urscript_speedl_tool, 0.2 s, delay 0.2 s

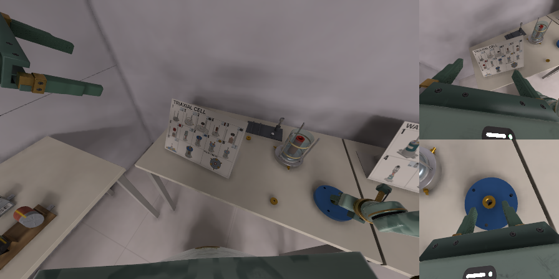R 538 585 198, 29 83 47, 86 -1 -52, 56. L -246 100 278, 42 57 71, 62 40 -68, 110. Base. Camera 1512, 0 73 68, 100 0 0

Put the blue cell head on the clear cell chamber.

speedl(in_tool([-0.001, 0.000, 0.070, 0.00, 0.00, 0.00]), a=5) # right
rq_move(125) # right
speedl(in_tool([0.000, 0.000, 0.000, 0.00, 0.00, 0.00]), a=5) # left
rq_move(0) # left
set_base([0.000, 0.000, 0.00])
